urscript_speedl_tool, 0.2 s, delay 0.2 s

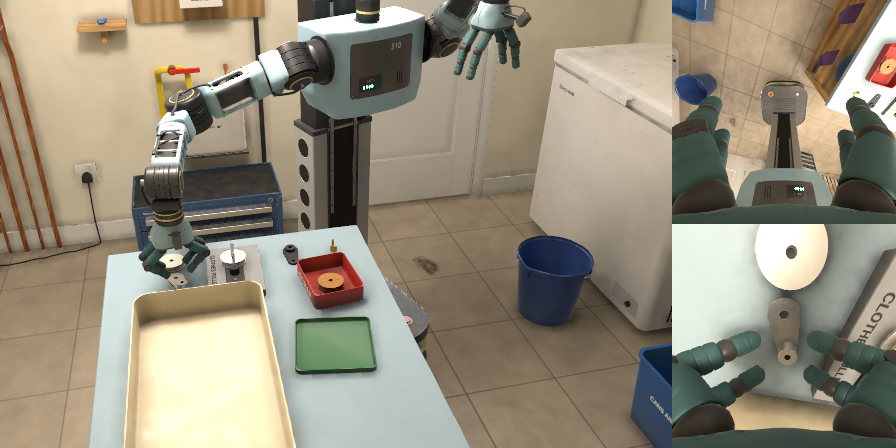R -341 827 1171, 0 100 0, 89 0 45, 35, tips 19 -26 110, 19 26 110, -19 26 110, -19 -25 110. L 321 438 1380, 0 100 0, -83 0 -56, 112, tips 19 66 131, 19 -66 131, -19 -66 131, -19 66 131. Base. Camera 859, 0 52 86, 100 0 0

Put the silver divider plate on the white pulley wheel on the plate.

speedl(in_tool([0.001, 0.003, 0.025, 0.00, 0.00, 0.00]), a=5) # right
rq_move(178) # right
set_thumb([0.000, 0.010, -0.003]) # right
set_index([0.000, -0.010, -0.002]) # right
set_middle([0.000, -0.009, -0.002]) # right
set_ring([0.000, 0.008, -0.001]) # right
speedl(in_tool([0.000, 0.000, 0.000, 0.00, 0.00, 0.00]), a=5) # left
rq_move(0) # left
set_thumb([0.000, 0.000, 0.000]) # left
set_index([0.000, 0.000, 0.000]) # left
set_middle([0.000, 0.000, 0.000]) # left
set_ring([0.000, 0.000, 0.000]) # left
set_base([0.000, 0.000, 0.00])
